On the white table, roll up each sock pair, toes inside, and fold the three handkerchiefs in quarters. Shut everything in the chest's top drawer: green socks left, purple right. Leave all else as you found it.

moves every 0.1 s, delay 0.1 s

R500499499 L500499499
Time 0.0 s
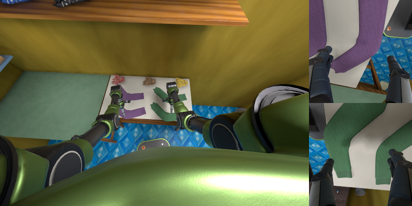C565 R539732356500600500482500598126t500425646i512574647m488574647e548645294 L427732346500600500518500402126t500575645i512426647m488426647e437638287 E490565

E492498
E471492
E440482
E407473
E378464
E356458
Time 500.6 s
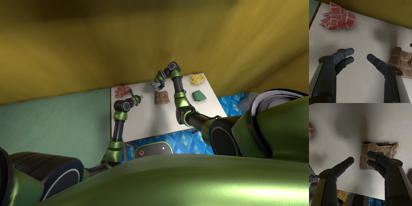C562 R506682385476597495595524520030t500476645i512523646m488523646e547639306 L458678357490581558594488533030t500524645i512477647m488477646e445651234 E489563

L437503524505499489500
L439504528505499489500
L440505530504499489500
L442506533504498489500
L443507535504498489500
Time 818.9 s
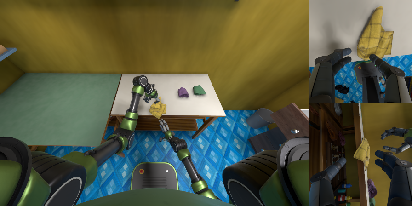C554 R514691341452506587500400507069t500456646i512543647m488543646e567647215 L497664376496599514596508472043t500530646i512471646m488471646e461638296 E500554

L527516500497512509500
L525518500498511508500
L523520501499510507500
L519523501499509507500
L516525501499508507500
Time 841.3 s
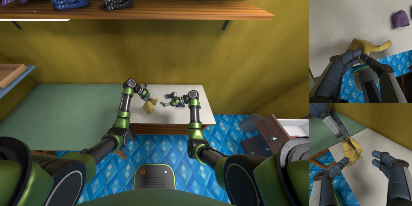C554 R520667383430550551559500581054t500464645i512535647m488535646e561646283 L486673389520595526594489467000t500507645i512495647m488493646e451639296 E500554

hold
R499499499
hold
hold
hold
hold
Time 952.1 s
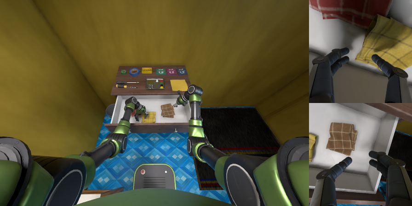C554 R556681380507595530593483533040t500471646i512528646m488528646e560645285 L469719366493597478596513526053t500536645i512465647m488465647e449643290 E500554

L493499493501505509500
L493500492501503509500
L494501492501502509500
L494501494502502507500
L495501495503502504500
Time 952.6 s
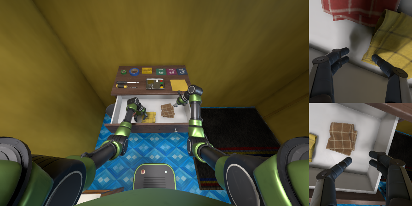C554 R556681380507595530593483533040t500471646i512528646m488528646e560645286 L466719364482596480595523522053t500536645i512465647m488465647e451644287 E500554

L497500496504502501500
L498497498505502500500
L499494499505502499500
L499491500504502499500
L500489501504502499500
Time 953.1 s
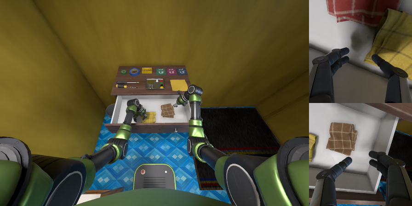C554 R556681380507595530593483533040t500471646i512528646m488528646e560645286 L465718364480597486595522521053t500536645i512465647m488465647e450646282 E500554

L500486503504502500500
L500483504504502500500
L500479504504502500500
L500475505504502499500
L500472507504502499500
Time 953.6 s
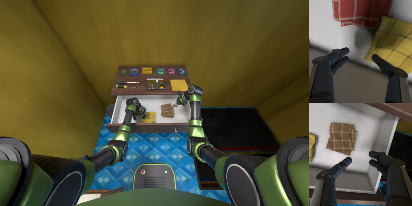C554 R556681380507595530593483533040t500471646i512528646m488528646e560645286 L465711366481598492596521519053t500536645i512465647m488465647e450647280 E500554

L500468508504502499500
L500465510504502499500
L501462511504502500500
L501459512504502500500
L501456513504502500500
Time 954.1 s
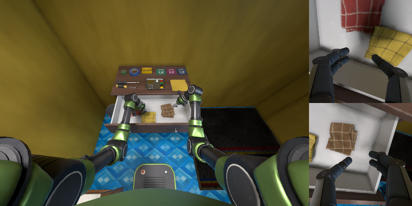C554 R556681380507595530593483533040t500471646i512528646m488528646e560645286 L466698370481598498597519518053t500536645i512465647m488465647e450646282 E500554

L501455512504502499500
L500466509
hold
L499493501501500500500
hold
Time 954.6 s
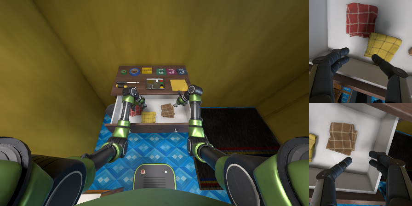C554 R556681380507595530593483533040t500471646i512528646m488528646e560645286 L466686374482598502597517517053t500536645i512465647m488465647e450645285 E500554

hold
hold
R499500500501497499500t500492500i500508500m500508500
R499501501501494497500
R498503502503488495500
R497505503504484493500
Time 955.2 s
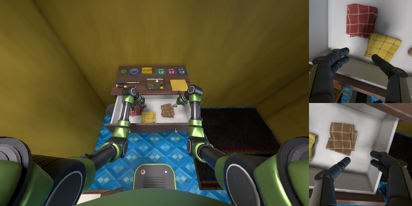C554 R556681381508595532590480538054t500464646i512535646m488535646e560645286 L466686374482598503597517517053t500536645i512465647m488465647e450645285 E500554

R496506503505480492500 L500499499
R496507503505478492500
R497506504505477491500
R497507504505477491500
R496507504506477491500
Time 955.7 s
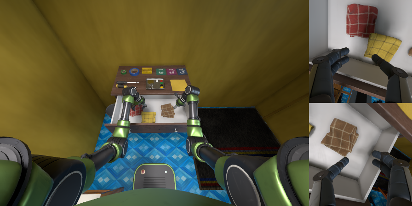C554 R554684383508592540575468559055t500463646i512535646m488536646e559645286 L466686374482598503597517517053t500536645i512465647m488465647e450645285 E500554

R496507503506477491500
R497507502506477491500
R497507502505477490500
R497507502504477490500
R496507503503477489500
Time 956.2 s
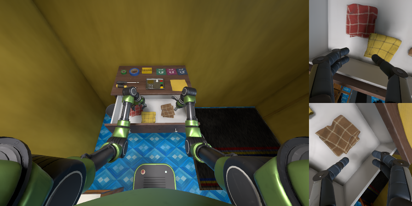C554 R553687385505587549548455576055t500463646i512535646m488536646e557645285 L466686374482598503597517517053t500536645i512465647m488465647e450645285 E500554

R496508503503478488500
R496508503503478487500
R496508502502478487500
R496508502502478487500
R496508502502478487500
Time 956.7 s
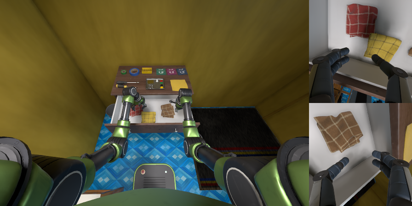C554 R552690386503585553514447584055t500463646i512535646m488536646e555645285 L466686374482598503597517517053t500536645i512465647m488465647e450645285 E500554

R496508502502478487500
R497507501502479487500
R498506501501479487500
R498506500500478488500
R499505501498478488500
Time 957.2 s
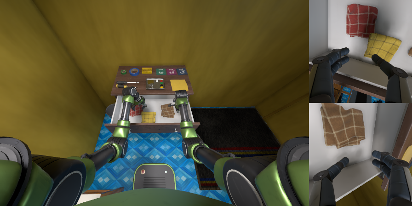C554 R550693387501583556479446581055t500463646i512535646m488536646e553646284 L466686374482598503597517517053t500536645i512465647m488465647e450645285 E500554

R498505501497477488500
R498504501496478488500
R498504501496478488500
R499504500496478489500
R499503500496478489500
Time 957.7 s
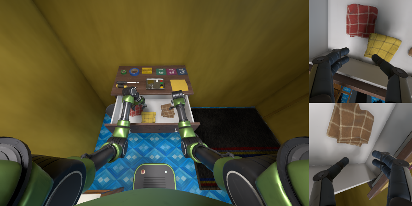C554 R550696388498585552447455572055t500463646i512535646m488536646e552645286 L466686374482598503597517517053t500536645i512465647m488465647e450645285 E500554

R499503500496477489500
R499503501496477488500
R499504500496479489500
R499502500497485492500
hold
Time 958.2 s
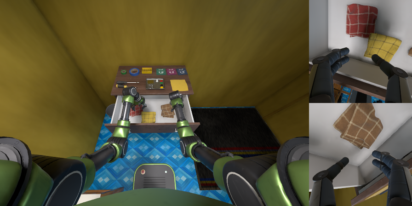C554 R549697388496589545420470552055t500463646i512535646m488536646e550645286 L466686374482598503597517517053t500536645i512465647m488465647e450645285 E500554

hold
R500500499500499499500
hold
hold
R500500500499493497500
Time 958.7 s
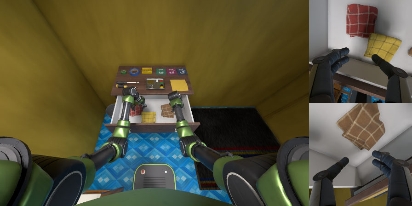C554 R549698388497589545418472550055t500463646i512535646m488536646e550644286 L466686374482598503597517517053t500536645i512465647m488465647e450645285 E500554

R499502500498486493500
R499503500496480491500
R499503500495478491500
R500503501495477492500
R500503501495476492500
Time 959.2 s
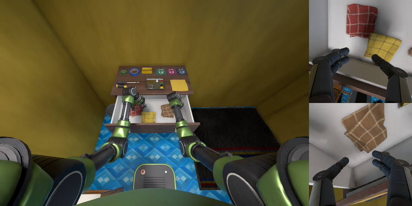C554 R549699389496592540407482532055t500463646i512535646m488536646e550644287 L466686374482598503597517517053t500536645i512465647m488465647e450645285 E500554

R500504501495476492500
R500504501494476492500
R500503501494477493500
R500503501495477493500
R500503501495476493500
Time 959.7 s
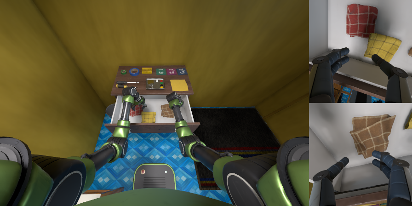C554 R549701389494595531400493501055t500463646i512535646m488536646e550644287 L466686374482598503597517517053t500536645i512465647m488465647e450645285 E500554

R500504501495476492500
R499504502495476492500
R499504502495476492500
R499504502495476493500
R500504502495476494500
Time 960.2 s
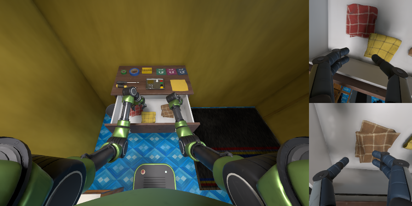C554 R548703390495598521405502468055t500463646i512535646m488536646e549644287 L466686374482598503597517517053t500536645i512465647m488465647e450645285 E500554

R500504502495476495500
R500504502495476496500
R500504502496476496500
R500504503496475497500
R500505503496475497500
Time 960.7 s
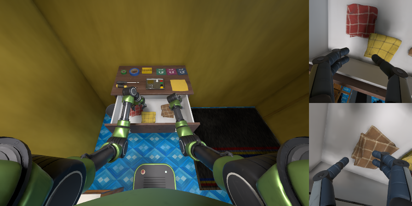C554 R548705391496599513422505438055t500463646i512535646m488536646e550644287 L466686374482598503597517517053t500536645i512465647m488465647e450645285 E500554

R500506504496475497500
R500506504496475497500
R500507504496475497500
R500509505496475497500
R500512505496475497500
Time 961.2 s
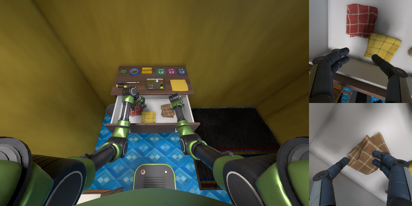C554 R548708393498600505451503413055t500463646i512535646m488536646e551643289 L466686374482598503597517517053t500536645i512465647m488465647e450645285 E500554

R500517505496476497500
R500521505497478498500
R500521505498482499500
R500518503499486500500
R500511501500491500500
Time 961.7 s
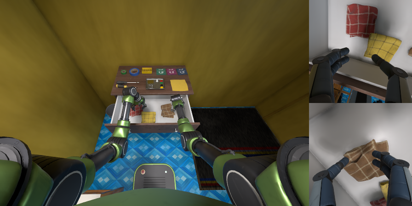C554 R548715395500600500477500403055t500463646i512535646m488536646e552641294 L466686374482598503597517517053t500536645i512465647m488465647e450645285 E500554

R500505500
hold
hold
hold
R501499498500501500500t500505500i500495500m500495500
R501499497499502501500
